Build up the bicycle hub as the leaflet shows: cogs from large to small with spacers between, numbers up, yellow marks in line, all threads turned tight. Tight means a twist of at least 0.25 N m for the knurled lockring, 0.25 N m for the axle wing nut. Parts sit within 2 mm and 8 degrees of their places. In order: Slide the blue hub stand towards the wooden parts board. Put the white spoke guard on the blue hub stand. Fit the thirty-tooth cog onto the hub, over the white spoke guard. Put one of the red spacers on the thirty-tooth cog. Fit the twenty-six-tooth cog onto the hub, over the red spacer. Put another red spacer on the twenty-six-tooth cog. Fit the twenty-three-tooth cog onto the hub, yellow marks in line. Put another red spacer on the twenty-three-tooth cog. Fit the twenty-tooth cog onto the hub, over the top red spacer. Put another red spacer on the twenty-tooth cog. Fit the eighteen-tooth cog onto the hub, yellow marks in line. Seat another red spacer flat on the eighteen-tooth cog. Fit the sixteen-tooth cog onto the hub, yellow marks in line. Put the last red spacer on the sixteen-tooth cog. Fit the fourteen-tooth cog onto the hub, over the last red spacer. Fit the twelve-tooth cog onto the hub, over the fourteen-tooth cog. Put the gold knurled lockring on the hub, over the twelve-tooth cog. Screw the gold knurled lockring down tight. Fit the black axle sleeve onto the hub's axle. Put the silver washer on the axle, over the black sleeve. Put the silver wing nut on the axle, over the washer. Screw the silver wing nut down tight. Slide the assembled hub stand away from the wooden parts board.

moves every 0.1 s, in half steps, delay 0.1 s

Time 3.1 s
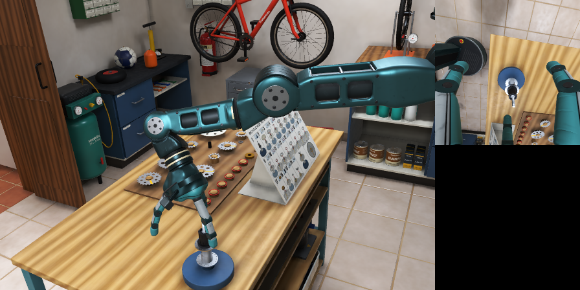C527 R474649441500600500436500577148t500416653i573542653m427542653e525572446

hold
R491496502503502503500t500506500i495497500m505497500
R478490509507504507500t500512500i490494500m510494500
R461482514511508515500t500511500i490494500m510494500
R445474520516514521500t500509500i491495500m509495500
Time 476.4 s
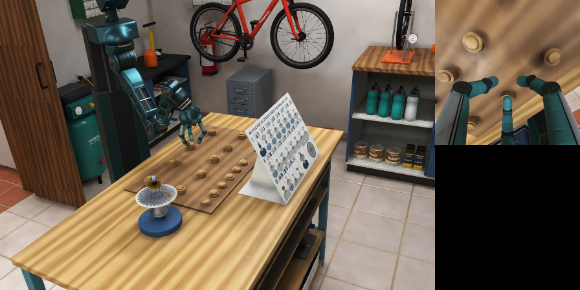C527 R462693648500600500403500523039t500472652i524514653m476514653e417688681

B503500570
R499500499 B502500567
B502500563
B502500559
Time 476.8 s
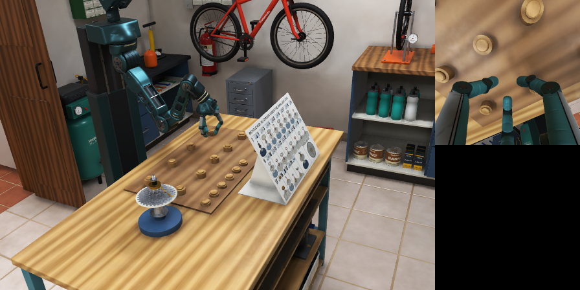C527 R479693669500600500400500502039t500472652i524514653m476514653e428688691

B502500555
B502500551
B502500547
B502500542
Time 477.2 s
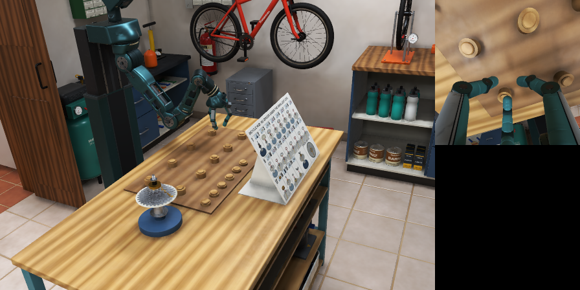C527 R489693688500600500401500485039t500472652i524514653m476514653e434688701

B501500538
R499500498 B501500533
B501500528
B501500523
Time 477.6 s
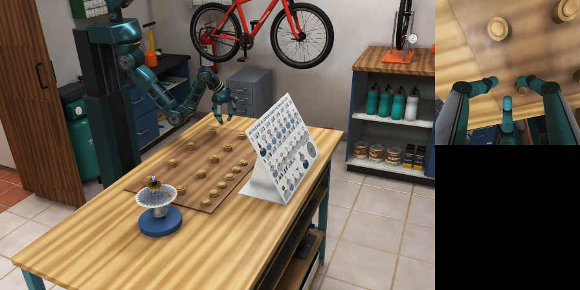C527 R494693701500600500404500474039t500472652i524514653m476514653e438688708

B501500518
R499500498 B501500513
B500500508
hold
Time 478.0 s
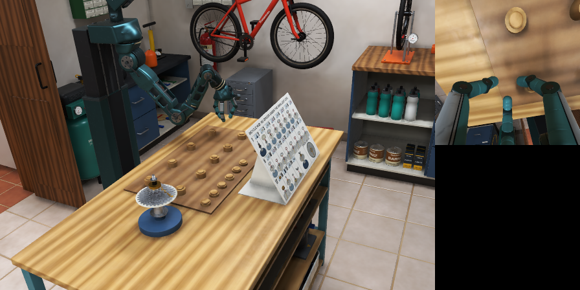C527 R496693708500600500405500468039t500472652i524514653m476514653e440688712

hold
hold
hold
R520500490500504500500
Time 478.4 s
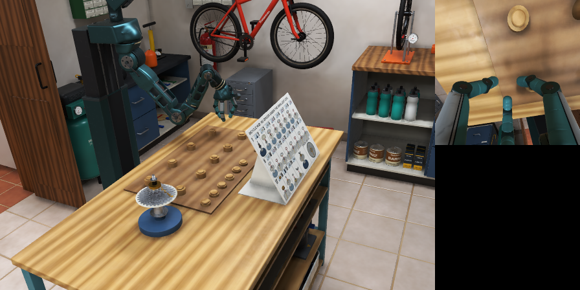C527 R495693709500600500405500468039t500472652i524514653m476514653e440688712

R542500480500506500500
R568502467500510500500
R587502455500514500500
R596502449500516500500
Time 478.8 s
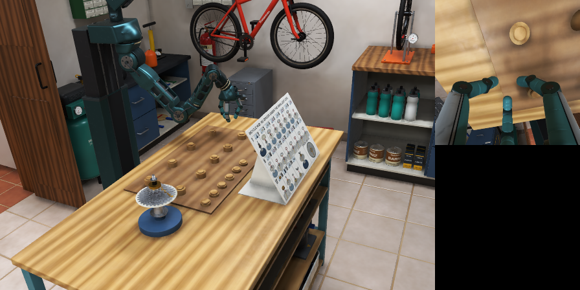C527 R504693705500600500404500472039t500472652i524514653m476514653e444684710

R597502446499516498500
R595500445499516496500
R595500445499516496500
R593500445499514498500
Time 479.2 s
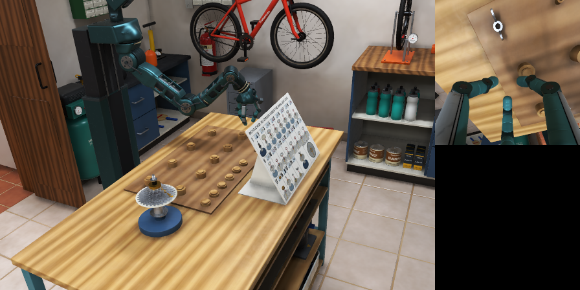C527 R522694695499600501402499482039t500472652i524514653m476514653e455672705

R587502447499514498500
R567514457499512496500
R545528469497508497500
R524526483497504497500
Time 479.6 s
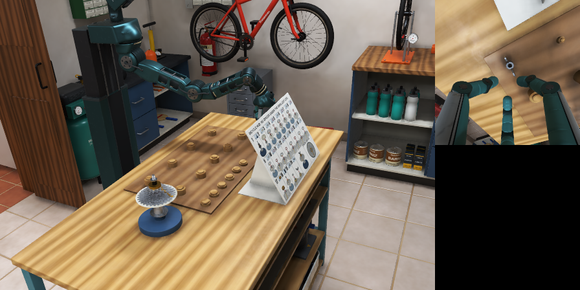C527 R542695683499600501400499493039t500472652i524514653m476514653e464654700

hold
hold
hold
hold
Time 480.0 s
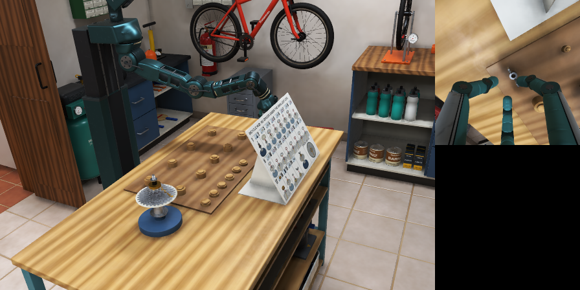C527 R545698680500600500400500495039t500472652i524514653m476514653e466651700

hold
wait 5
R499500498
hold
hold
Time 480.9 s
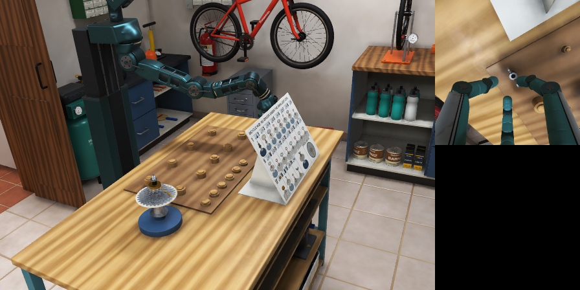C527 R545698680500600500400500495039t500472652i524514653m476514653e466651700

hold
R495514495500502500500
R490530488500506500500
R489540484502506499500
R490540486502504499500
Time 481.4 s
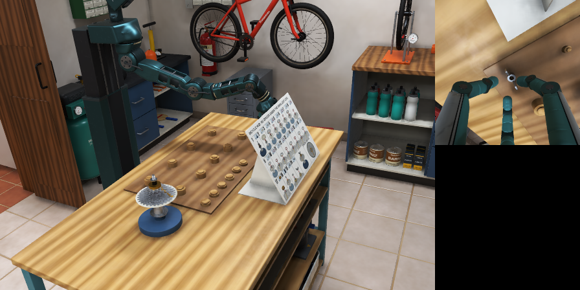C527 R544701679500600500400500497039t500472652i524514653m476514653e465653699

R493534491500504500500
R498526499
R500516500
hold
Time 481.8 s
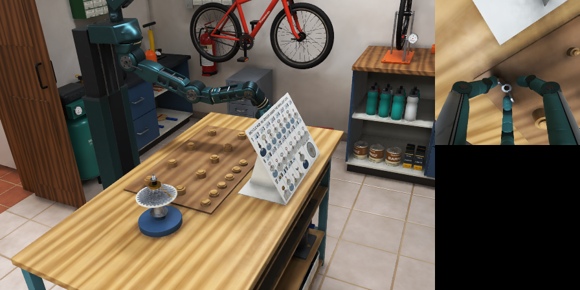C527 R543709677500600500400500500039t500472652i524514653m476514653e463656698

hold
R500504500500498500500t500503500i498499500m502499500
Rt500508500i493496500m507496500
R500504500500496500500t500512500i490494500m510494500
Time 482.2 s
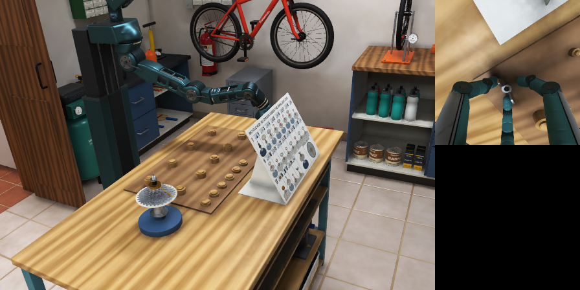C527 R543709677500600500400500499038t500474652i524514653m476514653e463656698

Rt500512500i489494500m511494500
Rt500505500i489493500m510494500
Rt500505500i493496499m505497500
Ri492496498m504497499
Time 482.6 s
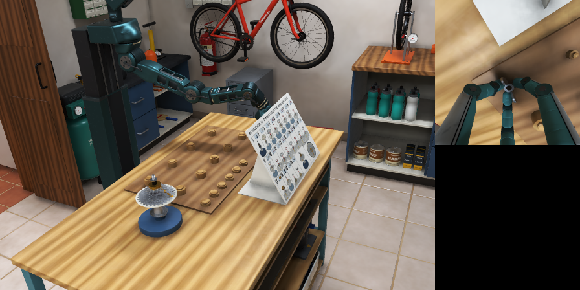C527 R543708676500600499400500498017t500485653i517510654m487508653e463656698

Rt500504498i493496496m505497497
Rt500506496i489494494m509495494
R502508506t500507496i488493493m510494494
R502506506t500506497i489494494m509495495
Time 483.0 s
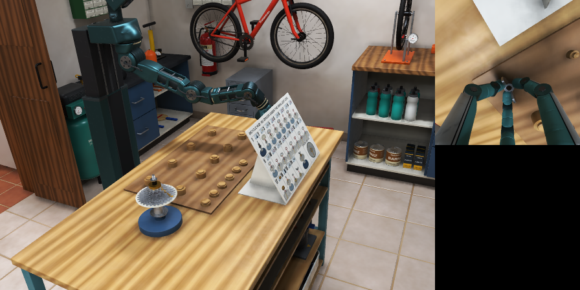C527 R543709676500600499400500498015t500486652i516509654m488507653e463656698

Ri489494495
hold
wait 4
Rt500503499i495497498m504498498
Rt500500501i499500500m501500500
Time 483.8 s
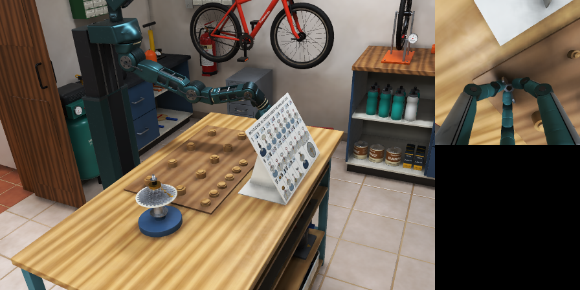C527 R543709677500600499400500498014t500487652i516509653m488507652e463656698

Rt500499500i501500500m499500500
Rt500498500i501501500m499501500
Rt500498499i502501500m498501500
R498506501t500497500i503501500m497501500
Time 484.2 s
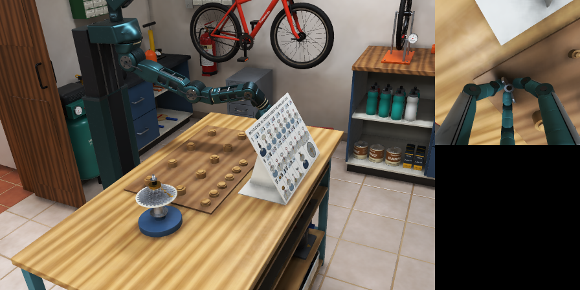C527 R543709677500600500400500498017t500485652i517510653m486508653e463656698

Rt500492500i507504500m492505500
Rm491505500
Rt500494500i508505500m490506500
Rt500496500
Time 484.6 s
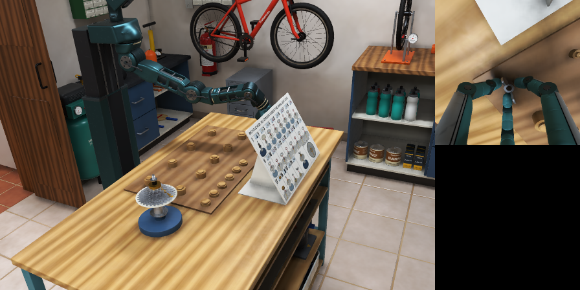C527 R543709677500600500400500498029t500478652i521512652m481511652e463656698

R500502500t500496501i505503501m495503501
Rt500497501i502501501m498501501
Rt500501500i499499500m501500500
Rt500507498i491495497m509495497
R500504500t500514495i484491493m516491493
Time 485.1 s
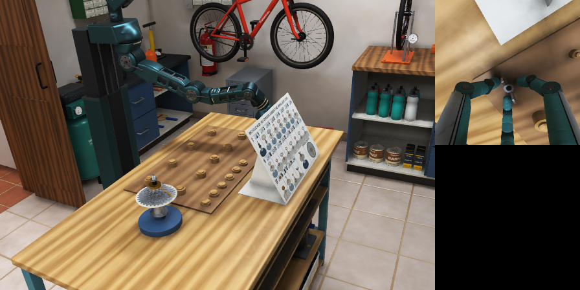C527 R543709677500600500400500498036t500476652i524514652m477513652e463656698

R500506500t500514494i482490492m518490492
R498504499500502500500t500494502i504502503m495503503
R497504497500504500500t500489504i507504505m491505505
R497504497t500488504i508505505m490506505
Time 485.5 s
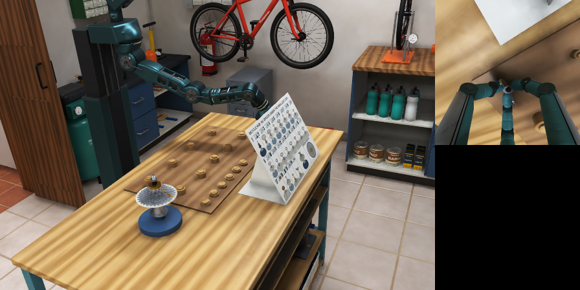C527 R543710677500600500400500498016t500485649i515509649m486508649e463656698

Rt500489504i508505504m491505504
R499508498501500502500m492504503
Rt500493502i508504503m493504503
hold
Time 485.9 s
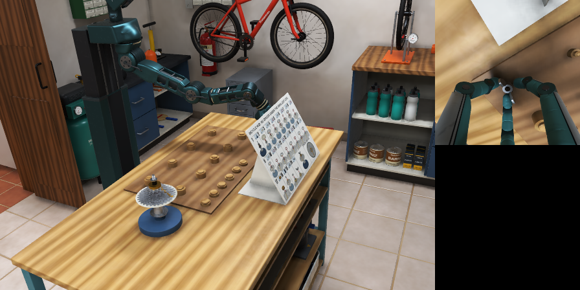C527 R543709676501600500400501500030t500476653i519511652m480512652e463656698

R498512501501504502500t500495501
R501512502501512502500t500497501i506504502m494503502
R501512504501516502500t500498501
R502512506501514502500t500500501
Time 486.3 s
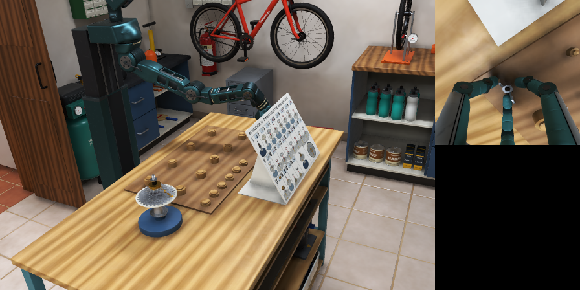C527 R543709676500600500400500503034t500472653i521512653m479512653e463656698

R500512506501510502500
R499512504t500501500m496502501
Ri503502501m497502501
Rt500501500
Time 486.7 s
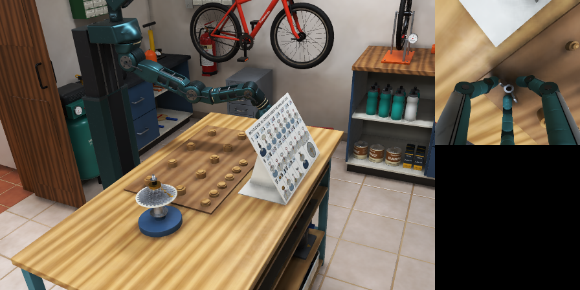C527 R543709677500600500401500511037t500473654i523513653m477513653e463656699

Rt500502499i502501501m498501501
Rt500508499i495497500m505497500
Rt500514499i489494500m511494500
R497512503501498502500t500513499i488493499m512493499
Rt500506500i488493499m510495499
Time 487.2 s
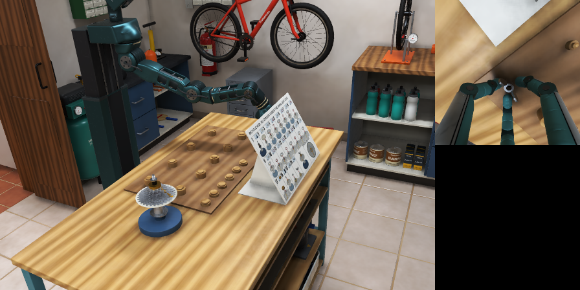C527 R543709677500600500401500510025t500483653i520511654m480512654e463656699

R501514496500498500500t500500499i497498498m508495498
R501514496t500503499i495497498m504498498
Rt500507497i493496496m505497497
Rt500510496i490494495m507496495
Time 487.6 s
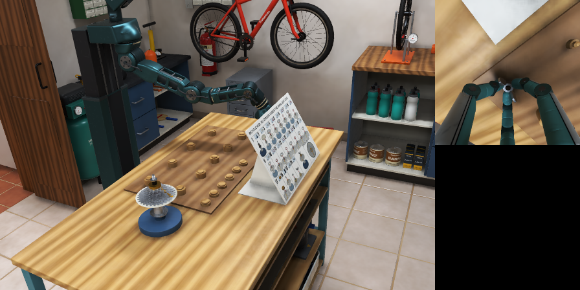C527 R542709677500600500400500509015t500485653i515509653m487508653e463656699

Ri490494496
Rt500508497
Rm506496497
hold
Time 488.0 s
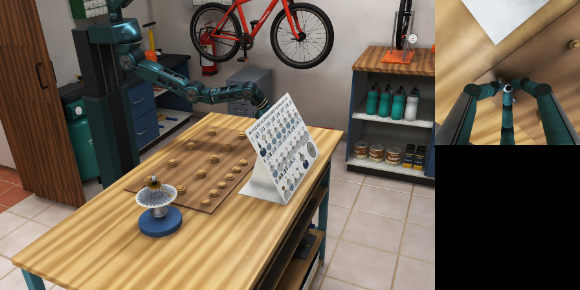C527 R543709677500600500400500509014t500486653i515509653m488507652e463657699

hold
R504510499
R506508500
R506500500
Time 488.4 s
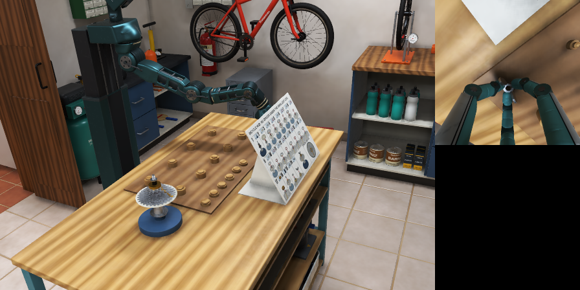C527 R543709677500600500400500509014t500486653i515509653m487507652e463656699

R505486503500498500500
R507464517500490500500t500508496i491493495m506495497
R507446531500482500500i491493495m505495497
R507454548500472500500i491493495m505495497
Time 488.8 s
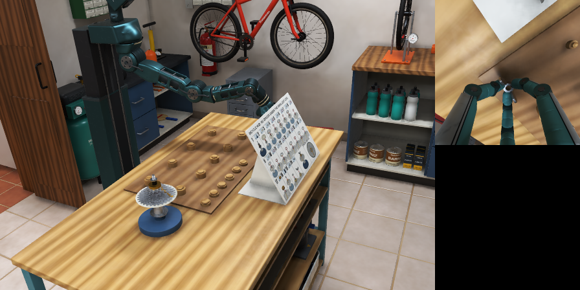C527 R544706679500600500400500506014t500486653i515509653m487507652e464655700

R507472562500466500500i491493495m505495497
R509484568500462500500i491493495m505495497
R506488567500462500500i491493495m505495497
R504486565502462499500i491493495m505495497
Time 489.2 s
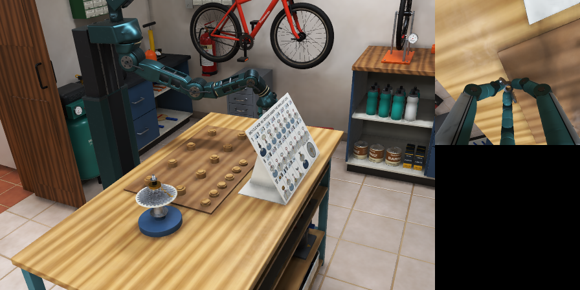C527 R545698691500600500402500482014t500486653i515509653m487507652e466654704

R499486565502462501500i491493495m505495497
R497484565500462500500t500509496i491493495m505495497
R495486566500462500500i491492495m505495497
R493488564502462501500i491492495m505495497
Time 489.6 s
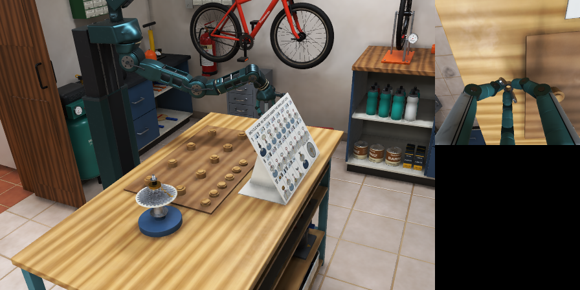C527 R546695707500600499412500452014t500486653i515509653m487507652e467654709

R492486562502462501500i491492495m505495497
R490486561500464500500i491492496m505495498
R488488561500464500500i491492496m504495498
R486488560500462500500i491492495m505495497
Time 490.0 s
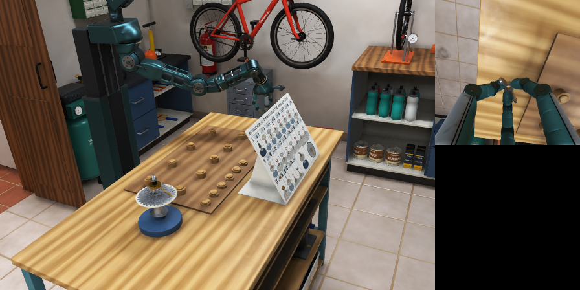C527 R544692721500600500429500429014t500486653i515509654m487507652e468653715

R483486559500462500500i491492495m505495497
R483486557501462502500i491492495m505495497
R480488555502462501500i491492495m504495497
R478486554502462501500i491492495m504495498
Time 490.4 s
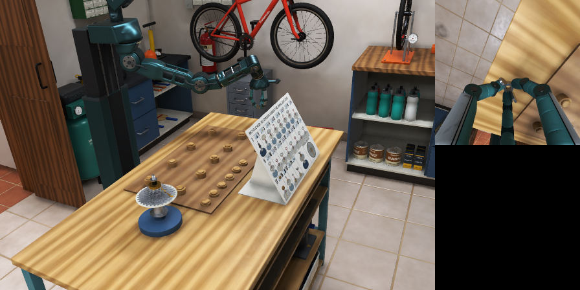C527 R540689733500600500452500412014t500486653i515509654m487507652e469652720

R477486552500462500500i491492495m504495498
R477486552500464500500i491492495m504495498
R475486551501464502500i491492495m504494497
R474486549501462502500i491492495m504494497
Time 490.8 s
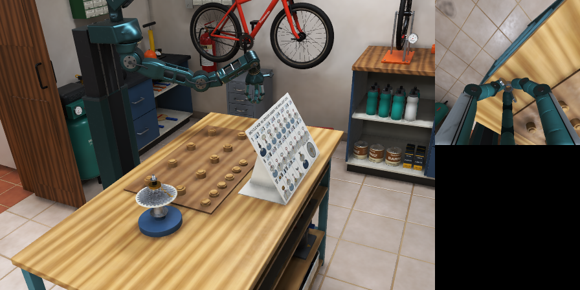C527 R536687743500600500475500403014t500486653i515509654m487508653e469652725

R475486544500464500500i492492495m504494497
R480490533500472500500i492492495m504494497
R485494521501480502500i492492495m504494497
R493496510i492492495m504495498
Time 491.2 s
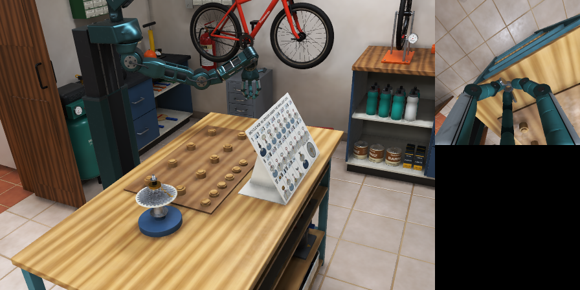C527 R530684753500600500502500400014t500486653i515509654m487507652e469650730

Ri492492495m504495498
R500500500i492492495m504495498
Ri492492495m504494497
Ri492492495m504494497
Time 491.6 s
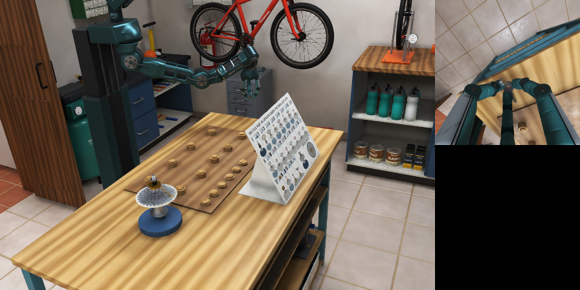C527 R530684754499600500505500400014t500486653i515509653m487507653e470650731

R500492500i492492495m504494497e499494498
R500476500i492492495m504495497e499480498
R500460500i492492495m504495497e500466500
R500454500i492492495m504495497e500460500
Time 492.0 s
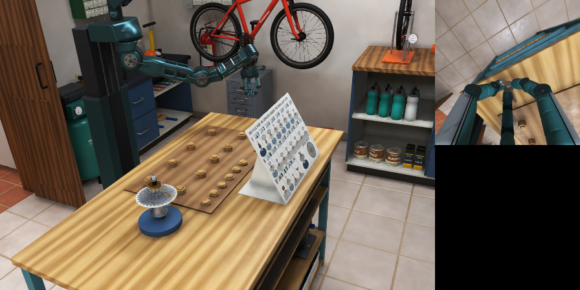C527 R530680754499600500504500400014t500486653i515509653m487507652e470648731

R500458500i492492495m504495497e500462500
R499464498i492492495m504495497e499466498
R499470498i492492495m504495497e498470499
R500468500i492492496m504495498e498468499
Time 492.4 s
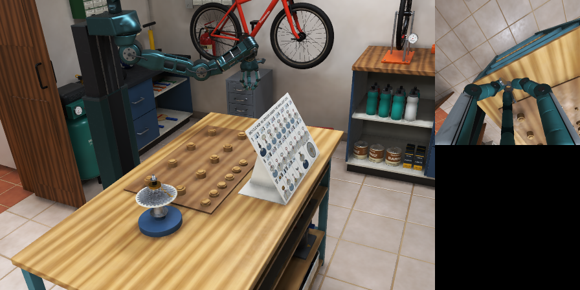C527 R530671754499600500505500400014t500486653i515509653m487507652e470639731

R500466500i492492496m504495498e498466501
R500464500i492492496m504495498e500464500
R500466500i492492495m504495497e498466501
R500472500i492492495m504495497e498470499
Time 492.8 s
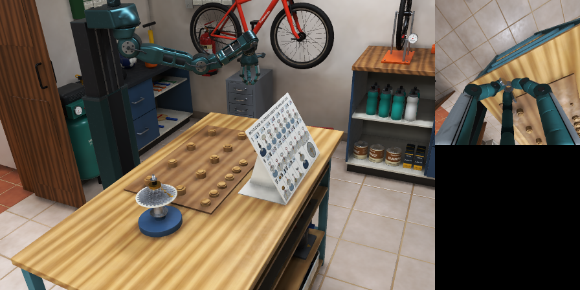C527 R530665754499600500505500400014t500486653i515509654m487508652e470632731

R500484500i492491495m504495497e496478499
Ri492492495m504495497
Ri492492496m504495498
Ri492492496m504495498
